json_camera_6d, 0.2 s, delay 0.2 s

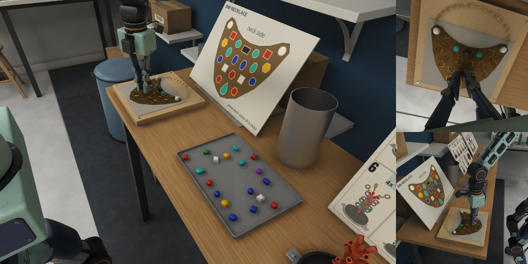R -180 -153 860, -2 77 64, 87 33 -38, 13. Base. Camera 489, 2 -77 -63
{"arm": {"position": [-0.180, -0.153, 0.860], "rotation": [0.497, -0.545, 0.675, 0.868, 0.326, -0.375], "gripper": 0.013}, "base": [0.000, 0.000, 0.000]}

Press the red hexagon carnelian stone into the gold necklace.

{"arm": {"position": [-0.179, -0.146, 0.866], "rotation": [0.497, -0.546, 0.675, 0.867, 0.327, -0.375], "gripper": 0.000}, "base": [0.000, 0.000, 0.000]}
